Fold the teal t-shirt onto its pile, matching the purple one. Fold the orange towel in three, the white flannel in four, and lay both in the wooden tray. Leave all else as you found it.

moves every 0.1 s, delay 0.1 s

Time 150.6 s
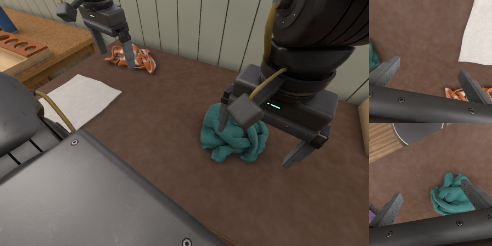C551 R531569292500600500419500559110e581482254 L453570361500600500419500559110e403490323 E537551

hold
E492499
E471497
E440493
E407489
E380486
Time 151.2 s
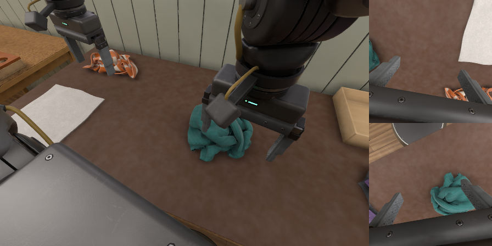C550 R518570296500600500409500540110e575482270 L427570347500600500409500541110e386490300 E525550

E361484
E353483
E356484
E370485
E394488
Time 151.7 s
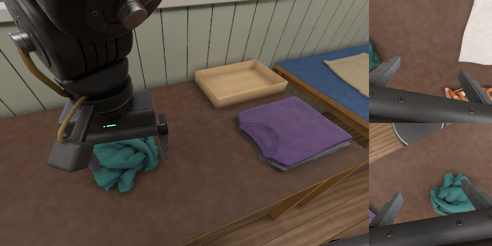C545 R468571288500600500406500466110e528484309 L367572262500600500406500466110e371492199 E481545

E426492
hold
hold
hold
hold
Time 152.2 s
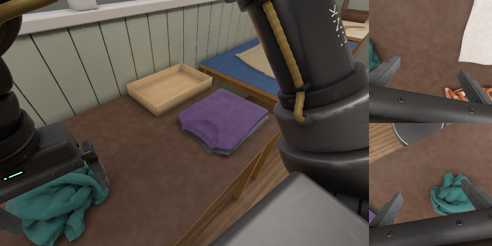C543 R455572278500600500418500443110e507485313 L364572227500600500418500443110e383492167 E466543

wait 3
B500500503
B500500516
B500500534
L500500498 B500500547
L499500497 B500500548
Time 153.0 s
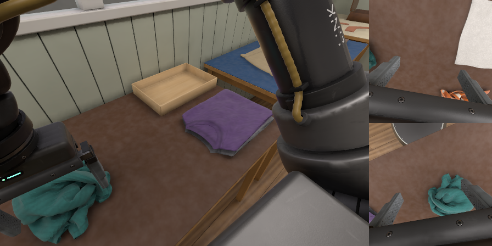C543 R454572278500600500418500443110e505485312 L364572226500600500418500443110e384492164 E466543

L500500498 B500500540
B500500523
hold
L501499503
hold
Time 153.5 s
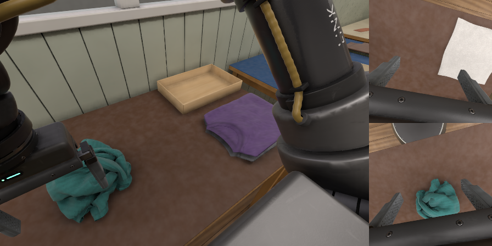C543 R454572278500600500418500443110e507485313 L364572226500600500418500443110e383493167 E466543

hold
hold
L500500500
hold
hold
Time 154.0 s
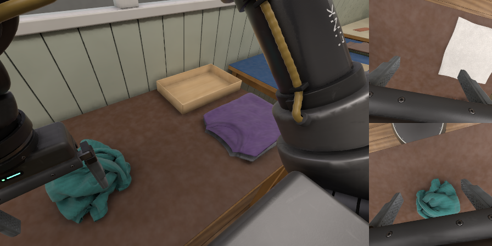C543 R454572278500600500418500443110e507485313 L364572227500600500418500443110e383492167 E466543

hold
hold
E503501
E521507
E551517
E583527
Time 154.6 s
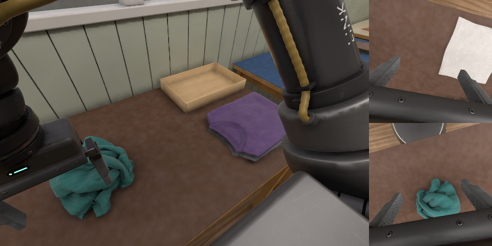C545 R458571282500600500414500450110e513484312 L364572238500600500414500450110e378492177 E470545

E603534
E604534
E585528
E552517
hold
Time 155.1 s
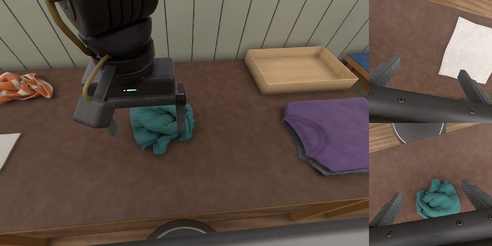C554 R487568297500600500400500496110e550481299 L383569303500600500400500496110e367489242 E498554

hold
hold
hold
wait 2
R500509505500500500497
R499518511
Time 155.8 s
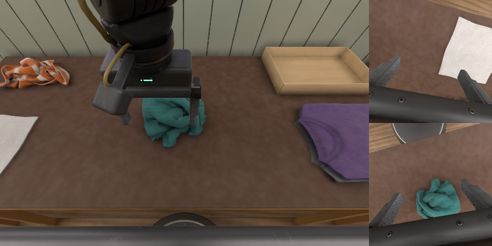C554 R489568298500600500400500499110e552482298 L385569306500600500400500499110e368489246 E500554

R498529518500500500491
R497536522500500500488
R497539524
R497539524500500501495
R497535521
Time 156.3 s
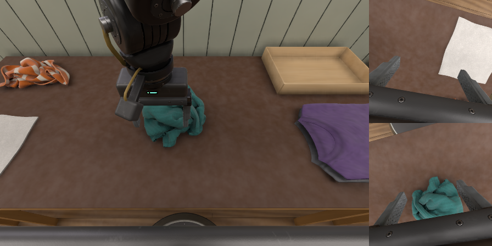C554 R488585308500600500400500498090e547493308 L385569306500600500400500499110e368489246 E500554

R498531518
R498523514
R499516510
R499508505
R500503502501500500497
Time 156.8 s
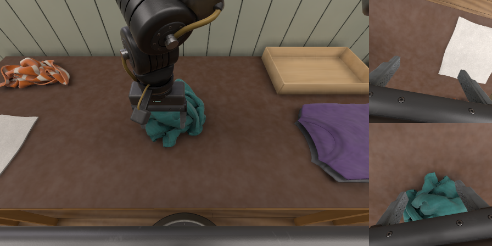C554 R487598315500600499400500499090e544500313 L385569306500600500400500499110e368489246 E500554

hold
hold
hold
hold
hold
R501507502500500500496
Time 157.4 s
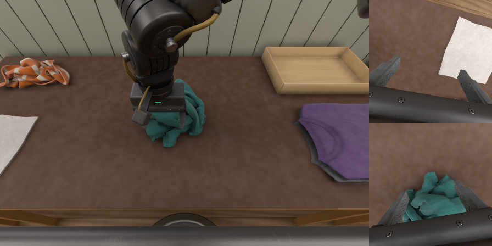C554 R487598316500600500400500499087e544500313 L385569306500600500400500499110e368489246 E500554

R502515505500500500486
R503524507
R504529508500500500491
R504533507
R502533506500500500497
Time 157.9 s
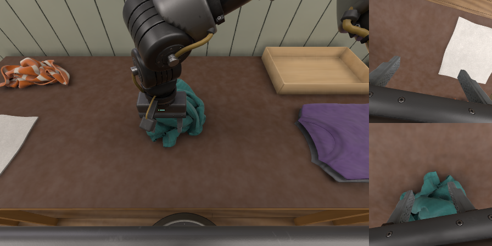C554 R488610319500600500400500499064e542509318 L385569306500600500400500499110e368489246 E500554

R501533503
R501533501
R501531500e493520507
R500526500e493517505
R500520500e495513504
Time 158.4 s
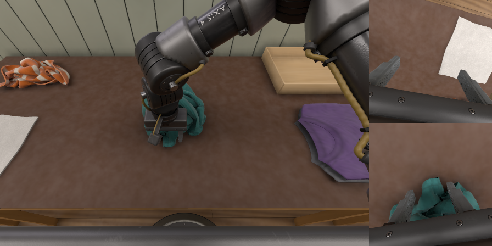C554 R488625320500600500400500498061e539518322 L385569306500600500400500499110e368489246 E500554

R500514500
R501508500
hold
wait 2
R500499500500500500487
hold
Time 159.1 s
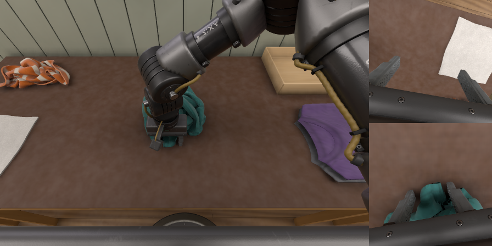C554 R488631320500600500400500498061e538523323 L385569306500600500400500499110e368489246 E500554

hold
hold
R500500500500500500490
R500500500500500500490
R500500499500500500497
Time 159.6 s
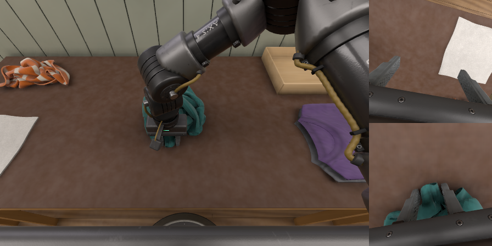C554 R488630320500600500400500498038e538523323 L385569306500600500400500499110e368489246 E500554

hold
hold
R500500500500500500490
hold
R500500500500500500497
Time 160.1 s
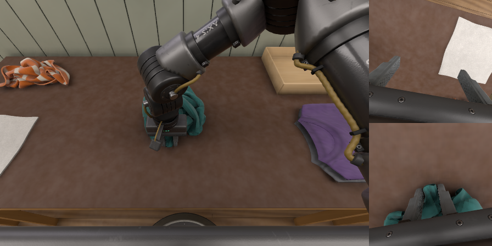C554 R488630320500600500400500498025e537523323 L385569306500600500400500499110e368489246 E500554

hold
R501500500500500500490
hold
hold
R500500500
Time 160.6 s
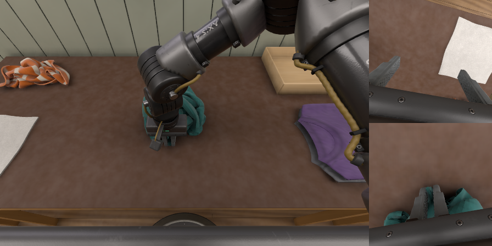C554 R488631320500600500400500498012e538523323 L385569306500600500400500499110e368489246 E500554

R500500500500500500494
R500500500500500500494
hold
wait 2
R500500500500500500490
hold
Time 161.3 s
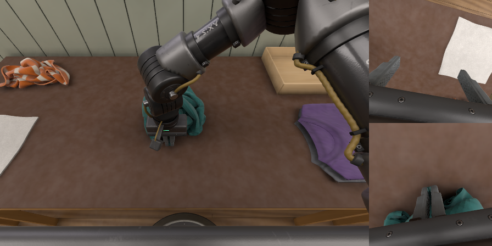C554 R488631320500600500400500498005e538523323 L385569306500600500400500499110e368489246 E500554

hold
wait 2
R501490501500504500500
R501479503500509500500
R501467505500514500500
R502461506500517500500
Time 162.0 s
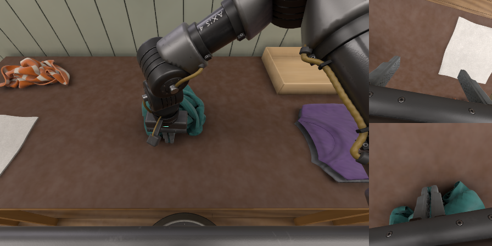C554 R488623321500600500400500510005e540518322 L385569306500600500400500499110e368489246 E500554

R503457508500518500500
R502458508500519500500
R502460507500519500500
R502462507500519500500
R503464508499519500500
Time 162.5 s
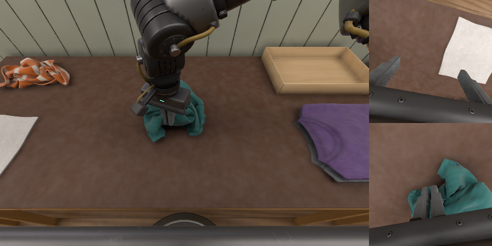C554 R489602325499600500409499542004e547506318 L385569306500600500400500499110e368489246 E500554

R503466508500519500500
R502467509501518502500
R502469509503518503500
R502471509504518504500
R502473509504518505500
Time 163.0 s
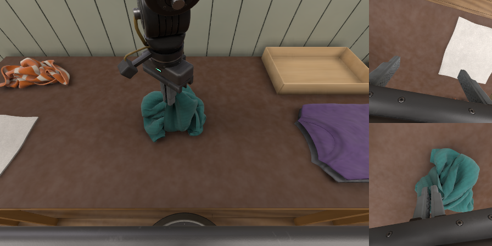C554 R491585330496600504428495569004e553498314 L385569306500600500400500499110e368489246 E500554

R501473510504517505500
R502474511504518505500
R502475510504518505500
R503475510504518505500
R503476511504518505500
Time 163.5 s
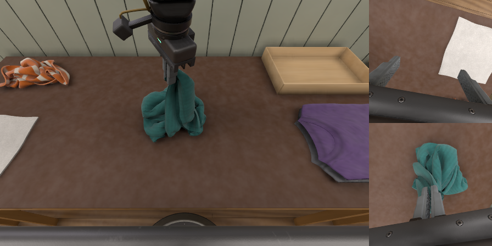C554 R491572335490599513453484587004e559493311 L385569306500600500400500499110e368489246 E500554

R503476511505518504500
R502477511505518504500
R502476510504518505500e504489489
R503476510504518505500
R504476511504518505500
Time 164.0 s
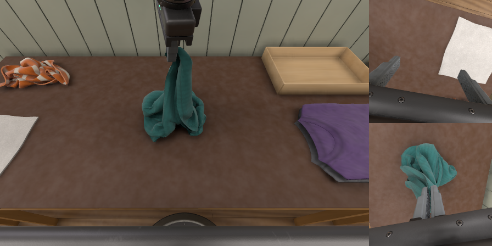C554 R493560340487596524484474595004e561487306 L385569306500600500400500499110e368489246 E500554

R504475511504518505500e500486487
R503474511504517505500e499483483
R503474510505516507500e504486485
R502473510505515510500
R503473510504515512500
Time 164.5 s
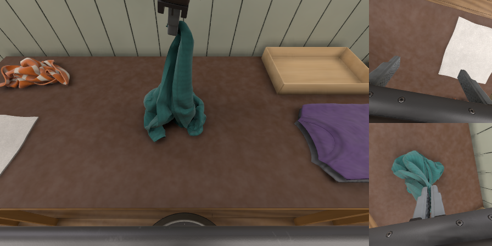C554 R494547346484592535516468593004e564481300 L385569306500600500400500499110e368489246 E500554

R504474511504514512500
R503475511504514512500
R502474510504514512500
R503473510504514513500
R504473510504514513500
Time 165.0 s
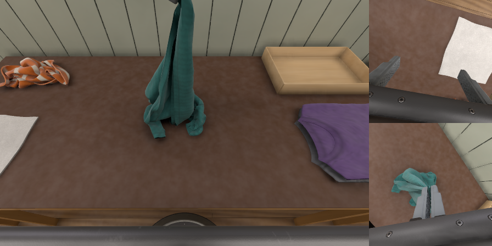C554 R495533351475585546546469583004e571480298 L385569306500600500400500499110e368489246 E500554

R504473511504514512500
R503471511505514512500
R502470511505514512500
R502468511505514512500
R503467511504513512500
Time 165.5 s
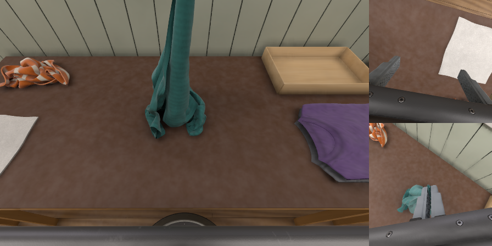C554 R497519357470575558570476567004e574478295 L385569306500600500400500499110e368489246 E500554

R503465511505512513500
R502462512507510514500
R500458513509508515500
R499454513510507515500
R499453513510507515500e502494490
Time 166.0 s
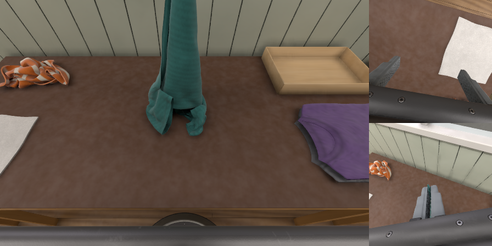C554 R497499363464560572585488552004e576476292 L385569306500600500400500499110e368489246 E500554

R499453512509506514500
R499459510508505512500
R499467508506504509500e497499500
R500478506504503506500
R500488503502502503500
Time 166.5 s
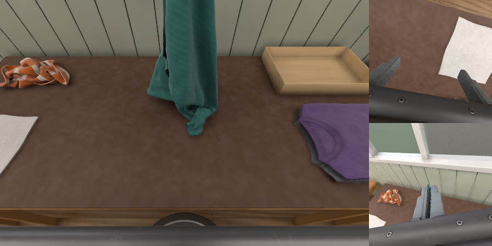C554 R497480368460544581590499544004e575474289 L385568306500600500400500499110e368489246 E500554

hold
hold
hold
hold
hold
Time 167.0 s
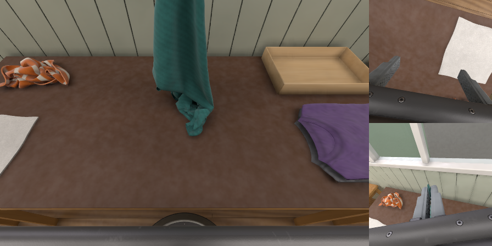C554 R497479368461542582590500543004e575474289 L385569306500600500400500499110e368489246 E500554

hold
L500499500
R500496500e501497501 L500496500e500497500
R500492500e501493501 L500492500e500492500
R501487500e501488500 L500488500e500488500
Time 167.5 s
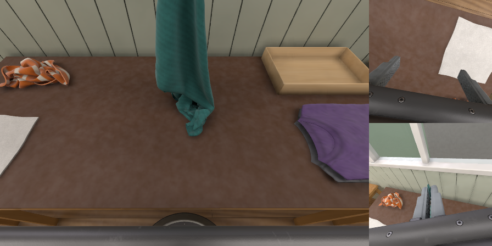C554 R497479368461542582590500544004e575474289 L385568306500600500400500499110e368489246 E500554

R501484499e501484500 L500484499e500484500
R500479499e501480500 L501480499e500480500
R500476499e500477499 L501476499e501477500
R500472499e498476498 L500473500e502475499
R500472500e498476498 L500472500e502475499
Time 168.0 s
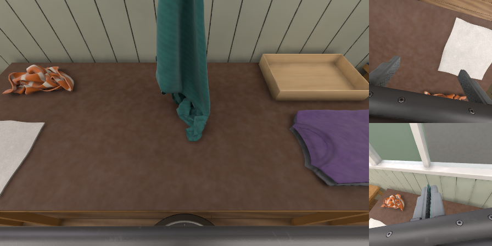C554 R497478368461543582590500544004e575475289 L385568306500600500400500499110e368490246 E500554

R500474500e499476499 L500474500e501476499
R500476500e501477500 L500476500e500477500
R500477500e501477500 L500478500e500477500
R501477500e501477500 L500478500e500477500
R501477499e501478500 L500477500e500478500
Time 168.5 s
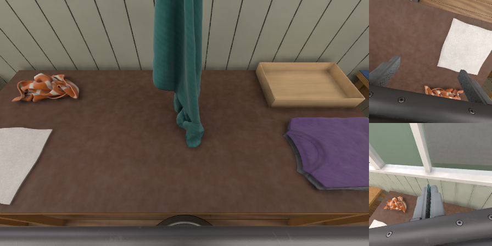C554 R497477368461543582590500544004e574474289 L385567306500600500400500499110e369488246 E500554

R500476499e500478499 L500476500e500478500
R500477500e500478500 L500477500e500478500
R500477500e501477500 L500477499e500477500
R500478500e502477500 L500478499e499478500
R500477500e501477500 L501478500e500477500
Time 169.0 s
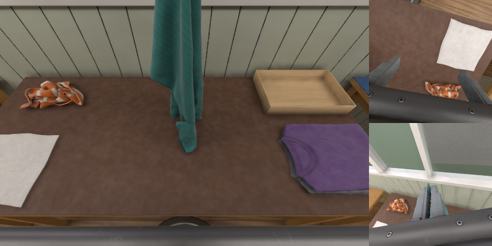C554 R497477368461542582590500544004e574474288 L385567306500600500400500499110e368488246 E500554

R501476499e501477500 L501477500e501477500
R501476499e500477499 L500475500e501476500
R501477499e501478500 L500477500e500478500
R500477500e500478500 L500477500e500478500
R500479500e501479500 L500480499e499479500
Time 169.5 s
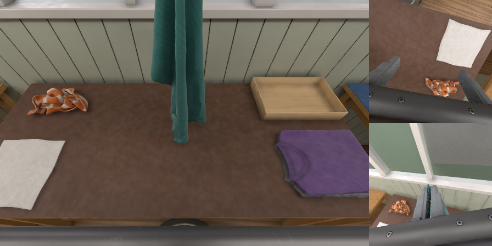C554 R497477368461543582590500543004e574474289 L385567307500600500400500499110e369488246 E500554

R500478500e501478500 L500479500e500479500
R500478500e501478500 L500478500e500478500
R500477499e500478500 L500477500e500477500
R500476499e500477500 L501476499e500477500
R501477499e501477500 L501477499e500477500
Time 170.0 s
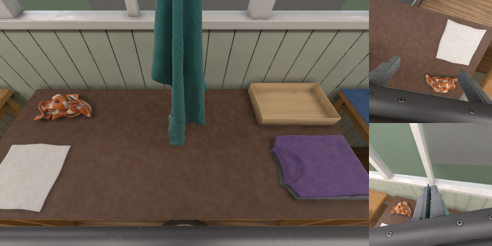C554 R497477368461543582590500543004e574475289 L385567306500600500400500499110e369489246 E500554

R500477500e501477500 L500477500e500477500
R500477500e501477500 L500477500e500477500
R500477500e501477500 L500477500e500477500
R500479500e502478500 L500480500e499479501
R501482500e503479501 L500483500e497481501
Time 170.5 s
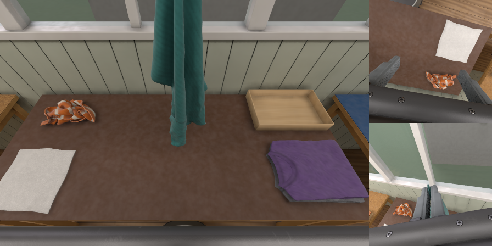C554 R496478368461542582590500544004e574474289 L385567306500600500400500499110e368488246 E500554

R501486499e503484501 L500487499e498485501
R501491499e502490501 L500491499e499490500
R500496500e501497500
L501498500
hold
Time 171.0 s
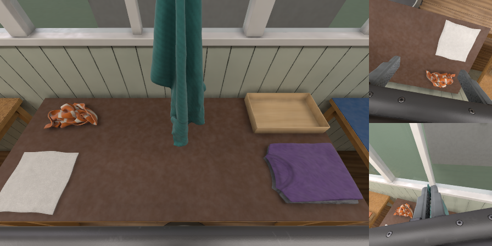C554 R497479368461543582590500543004e575474289 L385569306500600500400500499110e368489246 E500554

hold
hold
hold
E500497
E500479
E500449
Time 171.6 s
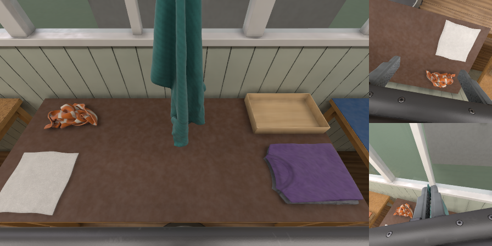C553 R497479368461543582590500543004e575475289 L385569306500600500400500499110e368489246 E500553

E500418
E500397
E500396
E500415
E500448
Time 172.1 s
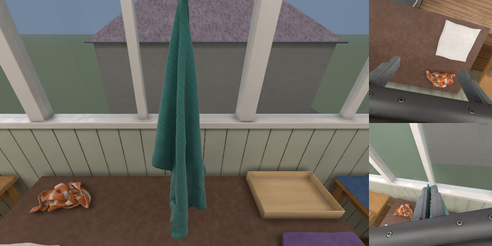C525 R497489365461543582590500543004e575484286 L385579303500600500400500499110e368499243 E500525

hold
hold
hold
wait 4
L500500500
L499500500501502499500
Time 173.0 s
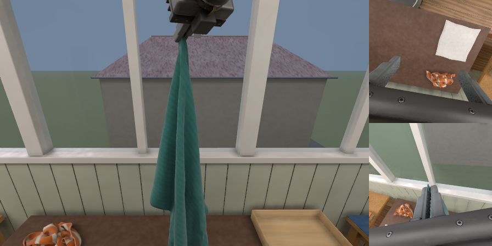C520 R497491365461543582590500543004e575486286 L385581304500600500400500499110e368501243 E500520

L499501500501504498500
L498501500501506497500
L497502500502508495500
L497503501503510494500e492508490
L496504501504512494500
